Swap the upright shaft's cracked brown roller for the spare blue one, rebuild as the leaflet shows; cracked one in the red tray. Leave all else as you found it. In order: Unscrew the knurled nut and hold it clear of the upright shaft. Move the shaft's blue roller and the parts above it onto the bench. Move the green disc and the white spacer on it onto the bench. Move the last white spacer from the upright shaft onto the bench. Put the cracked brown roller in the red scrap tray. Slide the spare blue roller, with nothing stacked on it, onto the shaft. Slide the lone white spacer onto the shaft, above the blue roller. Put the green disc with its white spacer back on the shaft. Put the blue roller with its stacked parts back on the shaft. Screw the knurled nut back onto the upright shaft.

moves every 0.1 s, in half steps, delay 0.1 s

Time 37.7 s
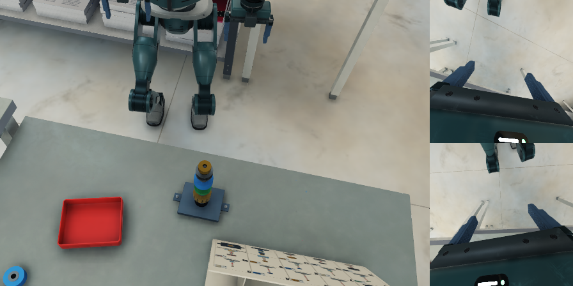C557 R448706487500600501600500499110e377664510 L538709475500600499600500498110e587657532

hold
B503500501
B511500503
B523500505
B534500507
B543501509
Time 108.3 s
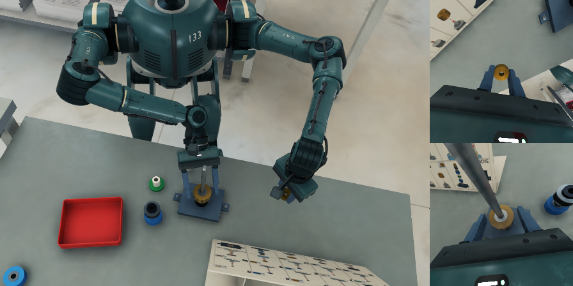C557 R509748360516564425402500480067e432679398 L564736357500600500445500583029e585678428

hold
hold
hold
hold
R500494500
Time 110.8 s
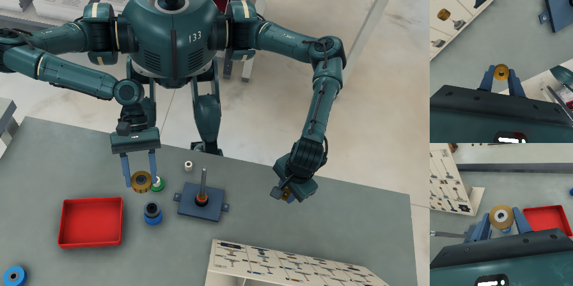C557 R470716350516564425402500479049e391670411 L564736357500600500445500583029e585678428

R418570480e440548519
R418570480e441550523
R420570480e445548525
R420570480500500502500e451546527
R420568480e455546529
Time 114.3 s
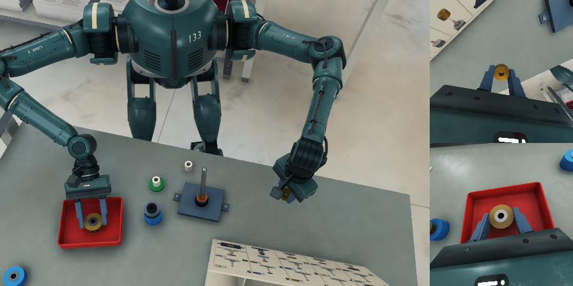C557 R437760341515564425402500480049e368698418 L564736357500600500445500583029e585678428

hold
hold
hold
R500494500
R500482500
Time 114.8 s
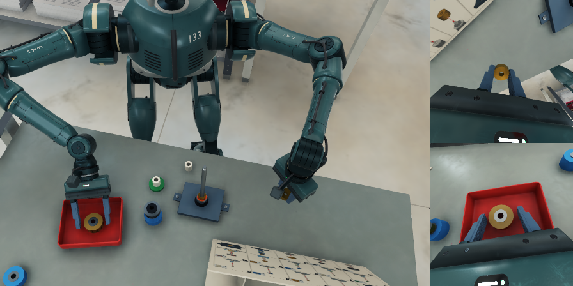C557 R437760341515564425402500480067e367698419 L564736357500600500445500583029e585678428

R496464496
R484446488
R469440475
R449450459e490478520
R433464444e492484516
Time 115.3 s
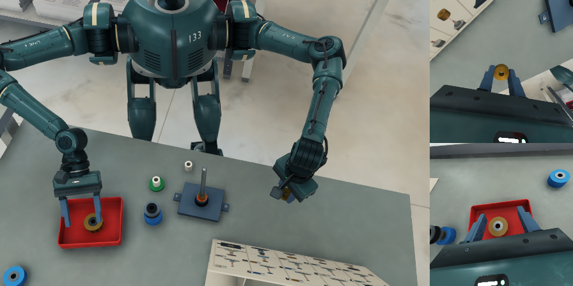C557 R432747337515564425402500480067e365694422 L564736357500600500445500583029e585678428

R427472440e494490512
R427476442e498492506
R427480442502500500500
R427488440
R427506440
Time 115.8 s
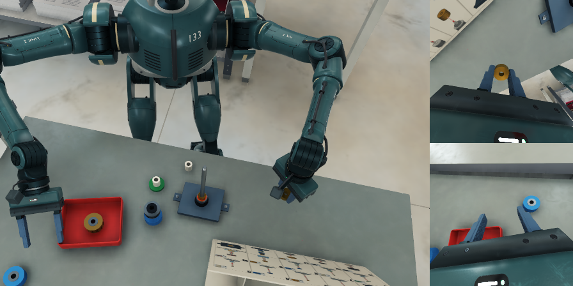C557 R412740319515565425402500480067e364691424 L564736357500600500445500583029e585677428

R431524444
R437538451
R449544461
R473538475
R490528490
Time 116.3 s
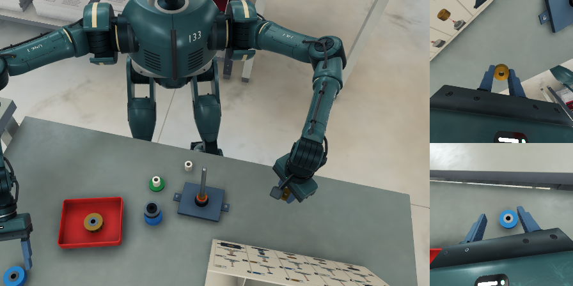C557 R396748306515564425402500480067e368696418 L564736357500600500445500583029e585677428

R498514498
hold
hold
hold
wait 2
R496506496
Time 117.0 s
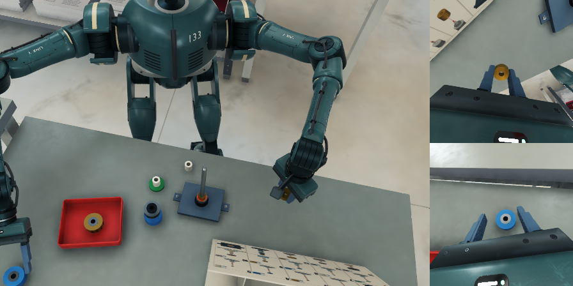C557 R395751305515564425402500480067e369698417 L564736357500600500445500583029e585677428

R492514494
R494530496
R498542498
R500540498
R500526500
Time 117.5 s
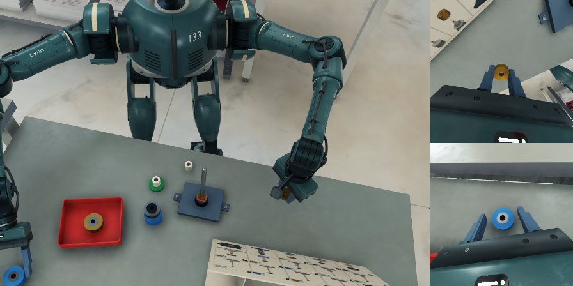C557 R394757304515564425402500480067e370701416 L564736357500600500445500583029e585677428

R500512500
hold
hold
hold
R500498500500498500474
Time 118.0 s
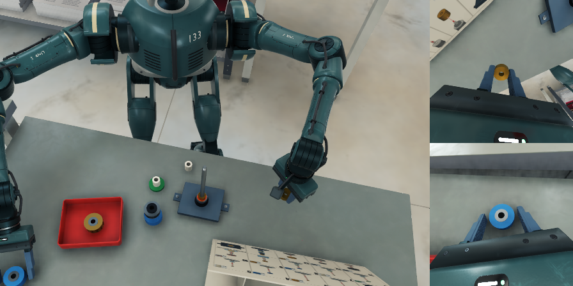C557 R394761304515564425402500480067e370702415 L564736357500600500445500583029e585677428

hold
hold
hold
hold
hold
R500492502
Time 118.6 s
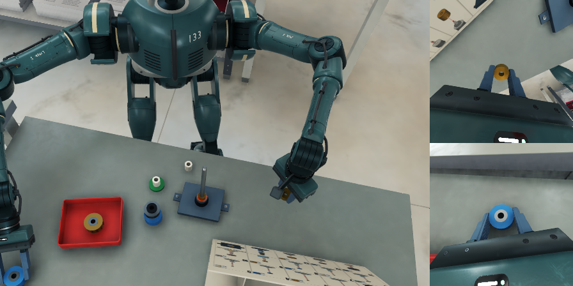C557 R394761304516564425402500479048e370703415 L564736357500600500445500583029e585677428

R500476502500500500490e498482506
R516462508
R541454523
R561454535500502500500e486480520
R575456544e486486520
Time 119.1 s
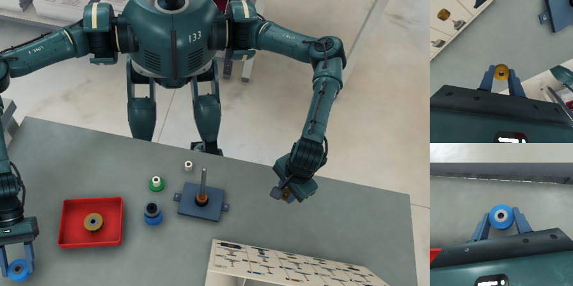C557 R400752308515564425402500480048e369697417 L564736357500600500445500583029e585678428

R581460548e492482514
R585462548e498480508
R587464548e504484500
R587462548e508482496
R585462550e514476492
